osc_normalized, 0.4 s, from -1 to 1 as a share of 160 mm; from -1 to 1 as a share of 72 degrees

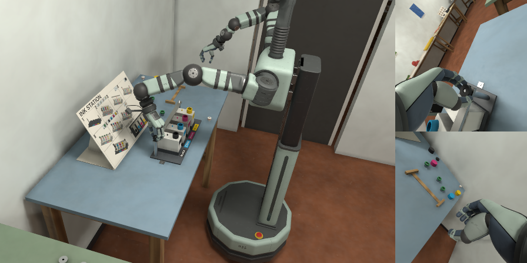R 450 -358 1012, 0 -1 -100, 100 0 0, 30, tips 12 18 104, 18 60 105, 3 61 105, -11 61 102. L 491 358 939, 0 0 -100, 91 -42 0, 24, tips 13 -22 104, 21 -58 105, 5 -58 106, -9 -36 46. Base. Camera 39 1474 1864, 18 -78 -59, -96 -28 7

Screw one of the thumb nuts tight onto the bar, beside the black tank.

[0.002, 0.001, -0.001, 0.000, 0.000, 0.000, 0.24, 0.000, 0.000, 0.000, 0.000, 0.000, 0.000, 0.000, 0.000, 0.000, 0.000, 0.000, 0.000, -0.002, 0.004, -0.001, 0.000, -0.004, 0.413, 0.05, 0.001, 0.042, 0.000, -0.006, -0.041, 0.000, 0.000, -0.056, -0.005, 0.000, 0.004, 0.033, 0.000, 0.000, 0.000]
